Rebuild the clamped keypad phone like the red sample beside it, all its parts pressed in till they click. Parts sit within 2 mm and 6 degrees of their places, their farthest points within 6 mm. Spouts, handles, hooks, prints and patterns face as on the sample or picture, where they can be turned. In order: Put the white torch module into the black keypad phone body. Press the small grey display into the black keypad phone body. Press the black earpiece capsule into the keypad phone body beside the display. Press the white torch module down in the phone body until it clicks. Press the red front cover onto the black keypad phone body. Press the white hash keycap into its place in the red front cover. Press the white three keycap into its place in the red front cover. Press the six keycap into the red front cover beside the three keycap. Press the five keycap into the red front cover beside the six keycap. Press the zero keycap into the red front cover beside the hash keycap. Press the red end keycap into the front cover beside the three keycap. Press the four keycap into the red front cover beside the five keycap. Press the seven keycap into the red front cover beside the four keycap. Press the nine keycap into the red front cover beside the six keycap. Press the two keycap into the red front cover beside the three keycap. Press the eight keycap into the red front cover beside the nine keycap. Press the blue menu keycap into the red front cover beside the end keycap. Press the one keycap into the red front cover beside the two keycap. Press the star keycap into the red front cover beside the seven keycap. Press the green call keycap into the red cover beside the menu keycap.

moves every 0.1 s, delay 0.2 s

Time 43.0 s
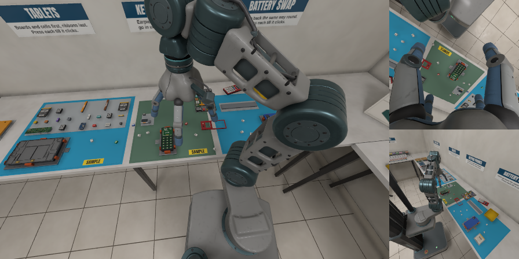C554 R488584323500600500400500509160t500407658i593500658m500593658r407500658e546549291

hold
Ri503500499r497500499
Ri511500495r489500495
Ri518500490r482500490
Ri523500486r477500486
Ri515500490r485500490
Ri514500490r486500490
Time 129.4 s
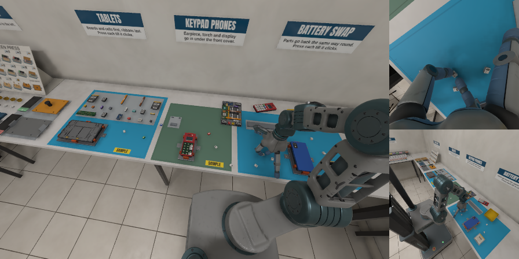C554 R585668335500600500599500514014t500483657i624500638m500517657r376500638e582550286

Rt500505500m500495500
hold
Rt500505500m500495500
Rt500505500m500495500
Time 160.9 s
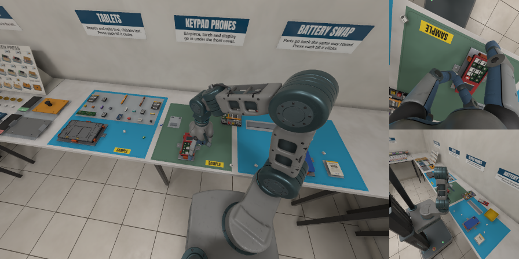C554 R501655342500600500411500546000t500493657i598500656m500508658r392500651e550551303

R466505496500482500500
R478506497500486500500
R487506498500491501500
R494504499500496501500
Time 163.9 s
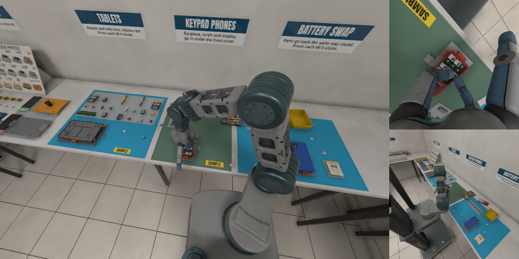C554 R483661339500600500401500514005t500488657i620500641m500512657r381500643e535556308

Rt500498501
R501498500
R501495500r499500499
R502492501t500496500m500504500
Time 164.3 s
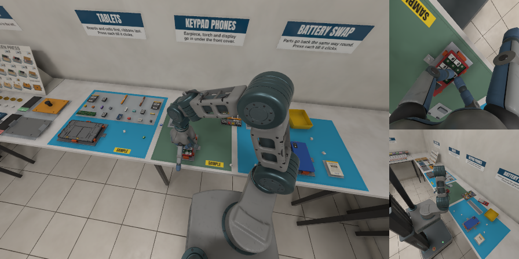C554 R483661339500600500401500514007t500487657i624500638m500513657r377500639e535556308

R511490501500504500500t500497500
R523490502500509500500
R538492503500513500500
R548495505500515500500
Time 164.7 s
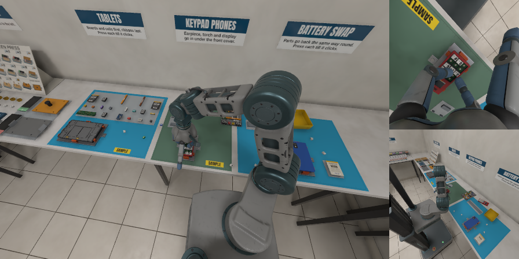C554 R487657339500600500402500518013t500483658i624500638m500516657r376500638e538554307

R553498506500515500500
R554499505500515499500
R554500505500515499500
R554500505500516500500
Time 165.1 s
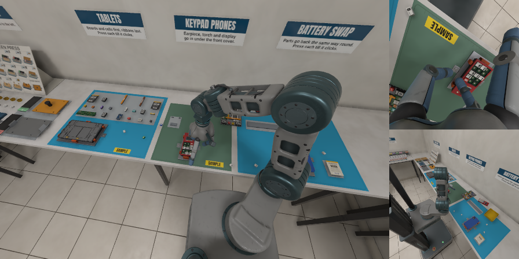C554 R507655342499600500408499539014t500483658i624500638m500517658r376500638e551551302

R554500505500516500500
R553500505500515499500
R553500505499515499500
R553500505499515500500
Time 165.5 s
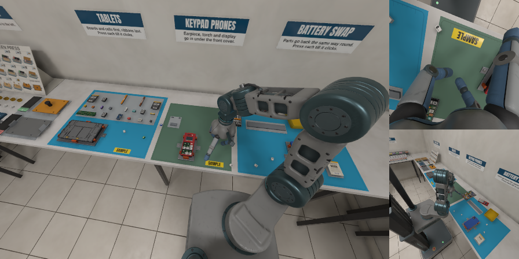C554 R530655344499600500420499559014t500483658i624500638m500517658r376500638e563549295

R554500505500515500500
R554500505500516499500
R553500506500516499500
R553500506500515499500
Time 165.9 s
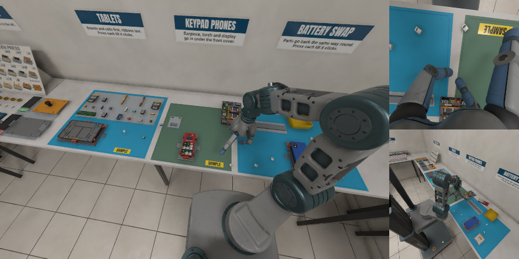C554 R553655347499600500435500576014t500483658i624500638m500517658r376500638e571549291

R554500505500515499500e517504497
R554500505500516499500
R553500505501516500500
R552500506501515500500
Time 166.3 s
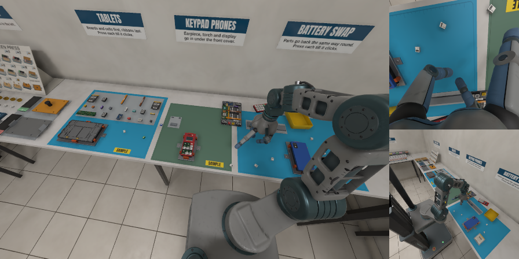C554 R577655349500600499454500589014t500483658i624500638m500517658r376500638e578550289

R553500505500515499500
R554500505500515499500
R554500506500515499500
R553500505500516499500
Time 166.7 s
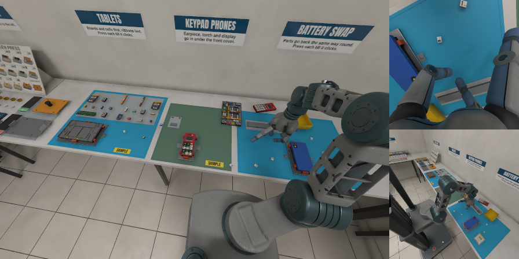C554 R599655352500600500476500597014t500483658i624500638m500517658r376500638e585552291

R553500505501516500500
R553500505501515500500
R554500505500515499500
R553500506500515499500
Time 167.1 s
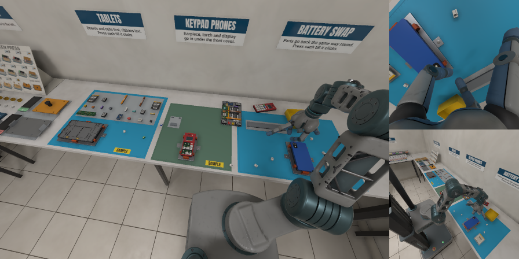C554 R623655354499600500499500600014t500483658i624500638m500517658r376500638e594556296

R553502506500516499500
R553504505500516499500
R548504505500515499500
R540505504501514499500
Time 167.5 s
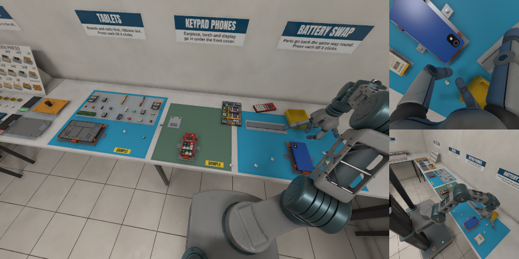C554 R646656357499600499522501597014t500483658i624500638m500517658r376500638e605562302

R528515503501511499500e518520507
R516525502500507499500
R507519501500503499500
R501507501
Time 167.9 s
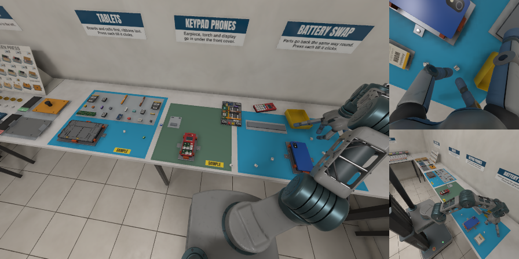C554 R661661358499600500540501592014t500483658i624500638m500517658r376500638e614571308

hold
hold
R495506503500501500500
R491511505500502500500
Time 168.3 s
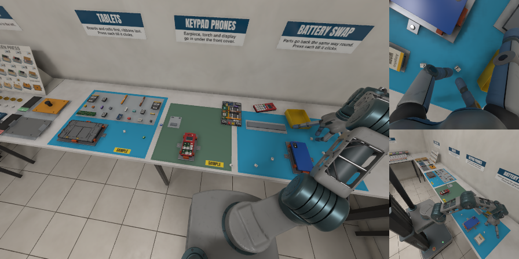C554 R662664358500600500541500591014t500483658i624500638m500517658r376500638e616574309

R492511504500502500500
R497507501
hold
R500501500
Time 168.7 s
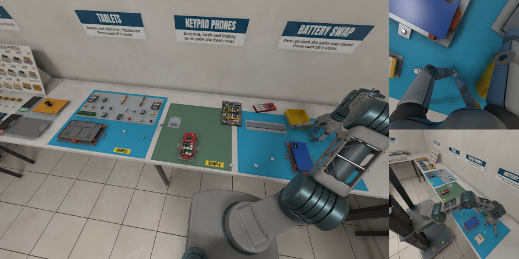C554 R659668360500600500544500590014t500483658i624500638m500517658r376500638e615575310

Rt500506500m500495500
R500500500
Rt500506500m500495500
Rt500506500m500495500
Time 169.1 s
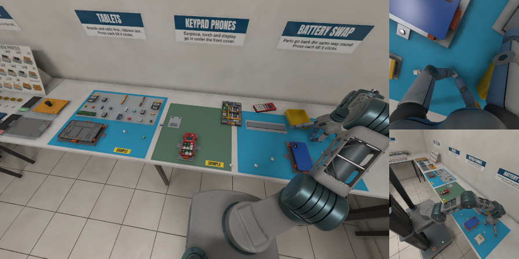C554 R659669360500600500544500590010t500486658i624500638m500515658r376500638e615575310

Rt500506500m500495500
Rm500495500
Rt500506497m500493496
Rt500512493i497500503m500483490r503500503
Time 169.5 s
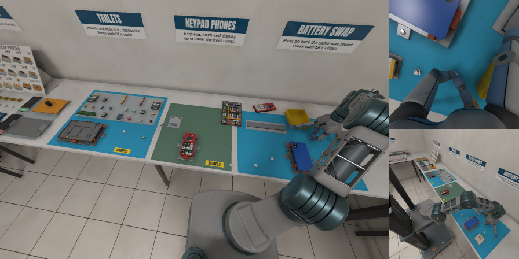C554 R659668360500600500544500590000t500493659i624500638m500510658r376500638e615575310

Rt500520487i494500505m500471480r506500505
Rt500521486i493500506m500469478r507500506
Ri493500506r507500505
Ri493500505r507500505
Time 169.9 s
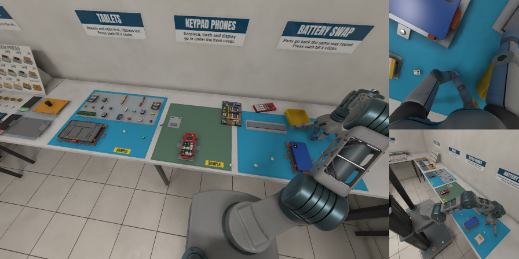C554 R659668360500600500544500590000t500494658i620500642m500509658r380500642e615575310

Ri493500505r507500505
Ri493500505r507500505
Ri493500505r507500505
R500500500i493500505r507500504
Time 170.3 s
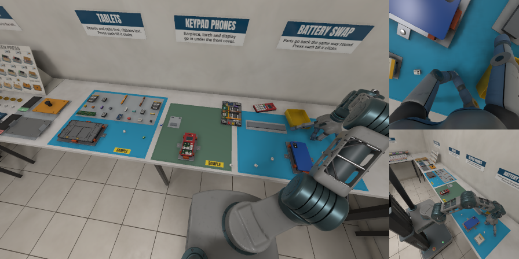C554 R659668360500600500544500590000t500494658i611500649m500509658r389500648e615575310

R500497500i496500502r507500504
R498491500i499500500r506500503
R489475499500503500500i501500499r506500503
R477464497500506500500i497500501r505500502
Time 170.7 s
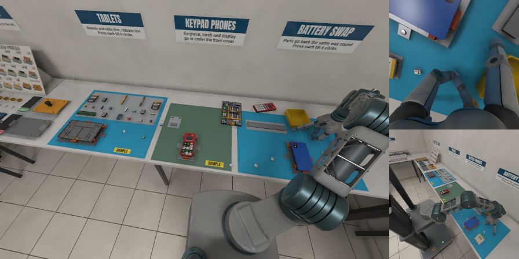C554 R659667360500600500544500590000t500494658i605500653m500509658r396500653e615575310

R462470495500508500500i495500502r504500502
R452485494500510500500
R447495494500511500500i494500503
R446499493500510501500e474482485
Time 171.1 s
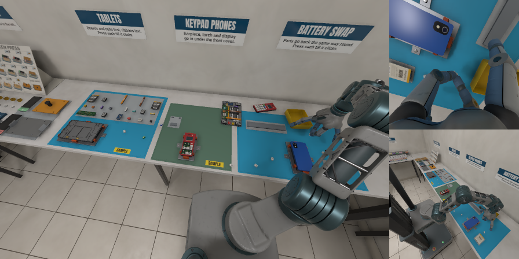C554 R647656358500600500552499586000t500494658i602500654m500509658r402500655e608565306

R446500493500510501500e477485485
R447500493500511501500
R446500494499510501500
R446500494499510501500
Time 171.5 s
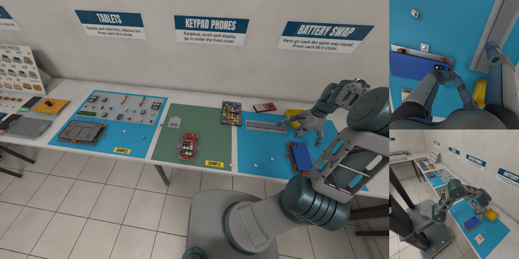C554 R624655355501600501565499576000t500494658i597500656m500509658r402500656e596557299

R447500493500510501500
R447500493500510501500
R447500494500511501500
R447500494500511501500
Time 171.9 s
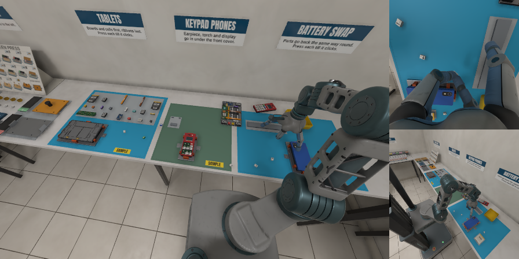C554 R601655352501600501576499565000t500494658i597500656m500509658r402500656e586552294

R447500493499510501500
R447500493499510500500
R447500494500510500500
R447500494500511501500
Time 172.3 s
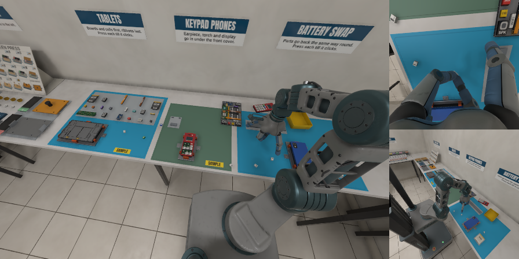C554 R578655349500600500585500552000t500494658i597500656m500509658r402500656e577549290

R447500493500511501500
R447500494500510501500e490500503
R447500494500510501500
R447499493499511501500
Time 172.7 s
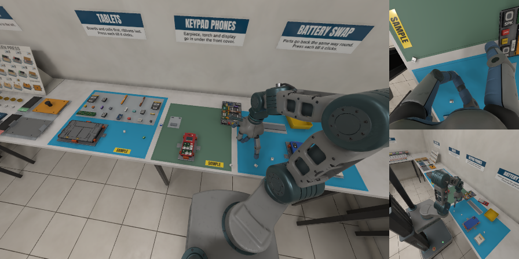C554 R555656346501600501592499538000t500494658i597500656m500509658r402500656e571548289

R446500493499511501500
R446500494500510500500
R447500494500510500500
R447500494500511501500
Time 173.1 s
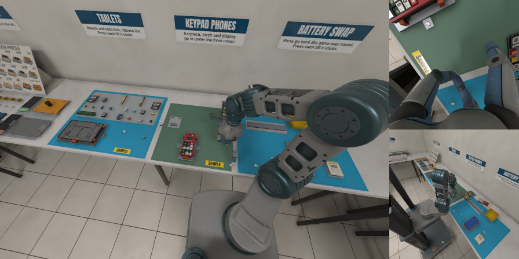C554 R532655342500600500597500523000t500494658i597500656m500509658r402500656e565548292

R447500493500511501500
R447500493500510501500
R447500494500510501500
R448502494500510500500
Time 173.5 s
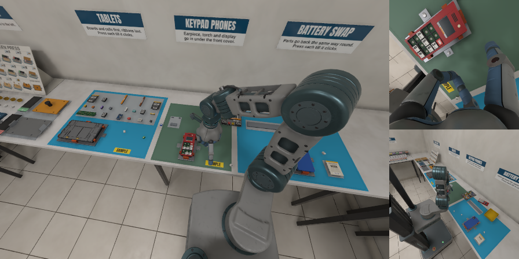C554 R509655339500600500600500508000t500494658i597500656m500509658r402500656e554548298

R453504494500511500500
R459505494500510501500
R472506496500507501500
R484506498500505501500
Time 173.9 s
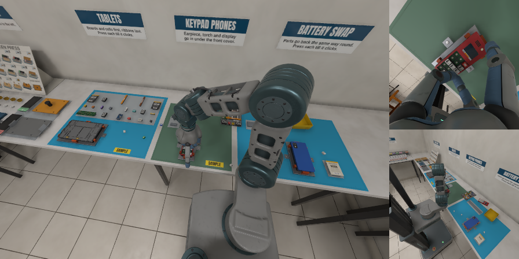C554 R488657336501600500600499492000t500494658i597500656m500509658r402500656e539549304

R494504500
hold
R500500500
hold
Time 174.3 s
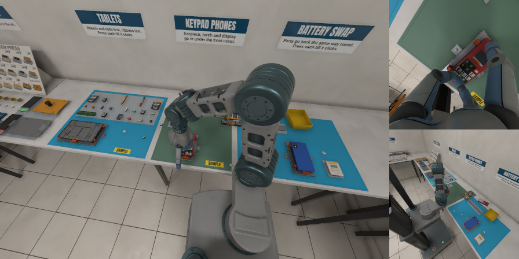C554 R482659336500600500599500486000t500494658i597500656m500509658r402500656e532550306

hold
R500502500
R501504500
R500505500
R500505500
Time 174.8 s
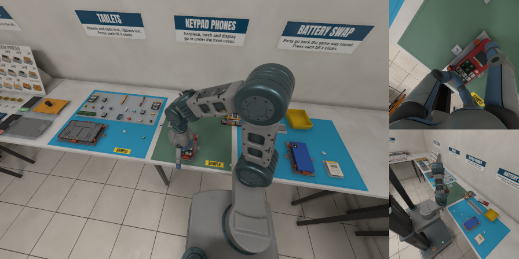C554 R482659336500600500599500486000t500494658i597500656m500509658r402500656e532550306

R500505500
R500506500
R500509500
R500511500
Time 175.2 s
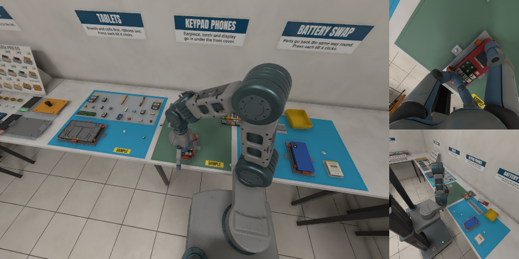C554 R482661336500600500599500486000t500495657i597500656m500509658r402500656e531551307

R500511500
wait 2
R500506500
R500500500t500520487i501500500m500470479
R500499500t500514491i507500496m500477485r493500496
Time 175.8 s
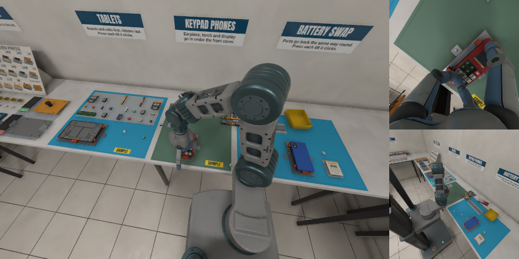C553 R482661336500600500599500486000t500494657i597500656m500509658r402500656e530551308

Rt500502496i516500491m500492494r483500490
Rt500494500i524500484m500503499r480500488
R499499500t500493500m500505500r485500490
Ri512500490m500504501r487500490
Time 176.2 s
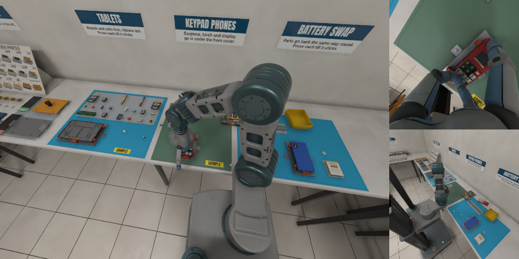C554 R482661336500600500599500486000t500494657i603500653m500509658r396500652e531551307

Ri506500495
R501499500
R500498500
R500495500
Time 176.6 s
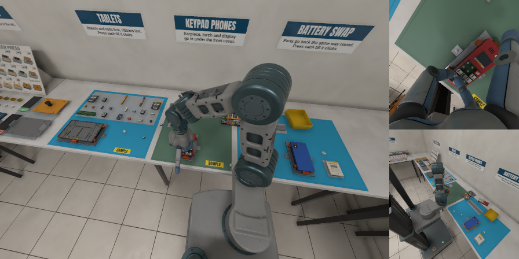C554 R482661336500600500599500486006t500487657i623500639m500512657r378500640e531551307

R502492499t500497500m500504500
R512490499500501500500
R524490498500502500500
R539492496500503500500
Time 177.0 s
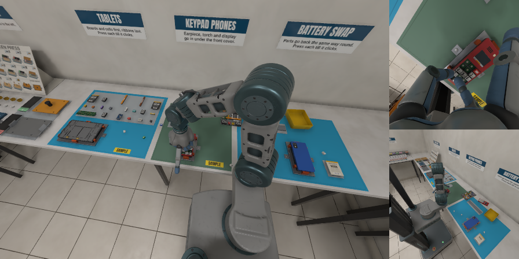C554 R482659335500600500599500486008t500486657i624500638m500513658r376500638e532550306

R550495495500503499500
R554498495500503499500
R554500495500503500500
R555500495500503500500e541500480
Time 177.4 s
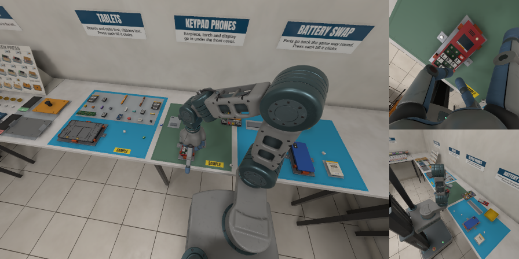C554 R497655334500600500598500482013t500484657i624500638m500516658r376500638e546548300

R555500495500503499500e539501480
R555500495499504499500e534500478
R554500495499504500500
R555500495500503500500
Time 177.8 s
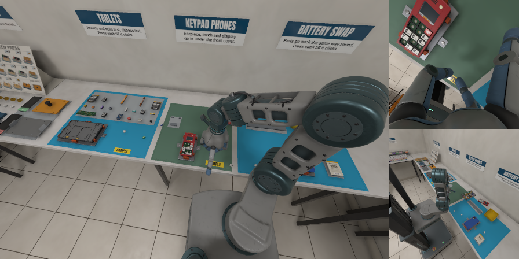C554 R521655332500600501598500478013t500484657i624500638m500517658r376500638e563548291

R555500495500503499500
R554500495500504499500
R554500495500504500500
R555500495500503500500e513501480
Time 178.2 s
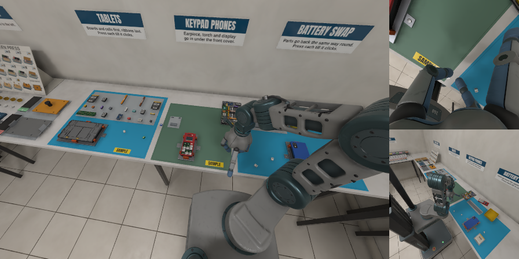C554 R544655330500600500596500474013t500484657i624500638m500517658r376500638e574548280

R555500495500503499500
R555502493500503499500
R553505496500504499500
R549513496500504499500
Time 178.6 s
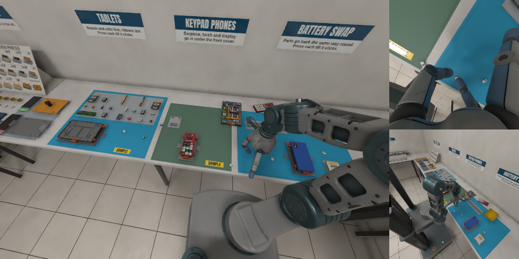C553 R568655329499600500595501469013t500484657i624500638m500517658r376500638e580548272

R542518496500503499500
R529520497500502499500
R517518499500502499500
R507510499
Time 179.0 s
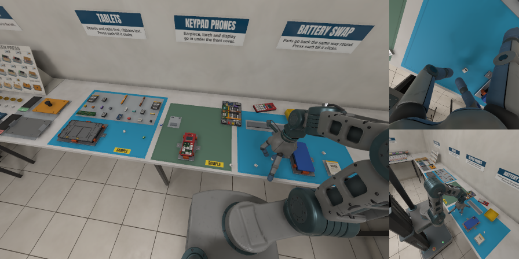C553 R589660327500600500593500465013t500484657i624500638m500517658r376500638e583548272

R502503500
hold
hold
R503506504500503500500
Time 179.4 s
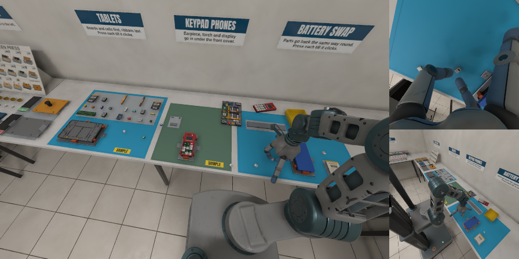C554 R594665326500600500593500463014t500484657i624500638m500517658r376500638e584549276

R505511507500505500500e506506513
R504511506
R502507501
R500503501
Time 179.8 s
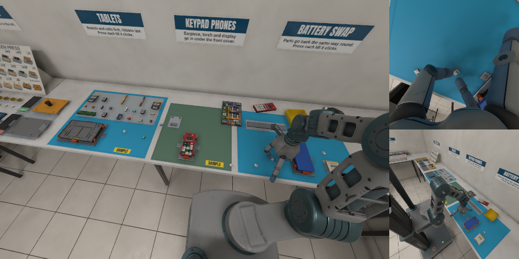C554 R595667328500600500591500459013t500484657i624500638m500517658r376500638e586550278

hold
hold
Rt500504500m500495500
hold
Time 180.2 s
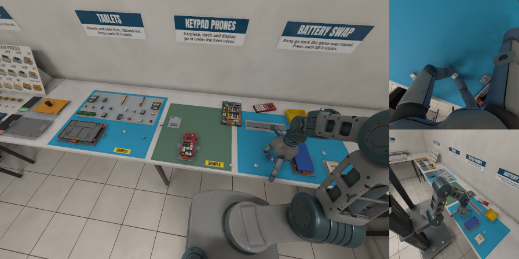C554 R595670329500600500591500459013t500484657i624500638m500517658r376500638e586551280

Rt500505500m500494500
Rt500505500m500494500
Rt500505497m500491495
Ri498500502r501500501
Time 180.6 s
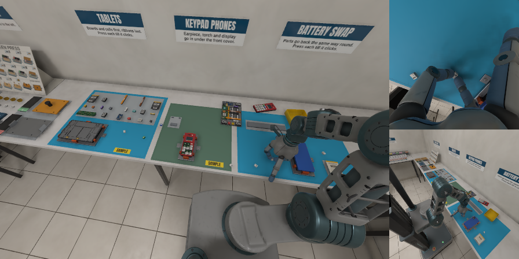C554 R595669329500600500591500459005t500488658i624500638m500512658r376500638e586551280

Rt500506497i497500502m500489494r502500502
Ri497500503
Rt500505499i497500503m500492497r503500502
Rt500505498i495500504m500491496r502500502
Rt500506497i497500502m500490495r503500502
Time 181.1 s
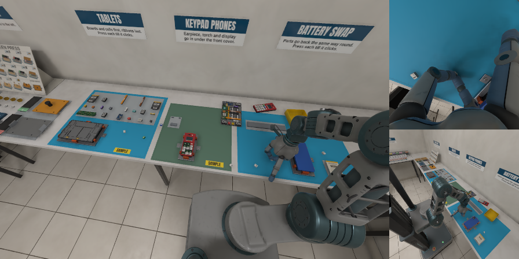C554 R595669329500600500591500459000t500492656i622500640m500507656r378500640e586551280

Ri498500501m500489494r505500504
Rt500507496i497500502m500488493r504500503
Rt500508496i497500503m500487492r504500503
Rt500508495i497500503m500486491r503500502
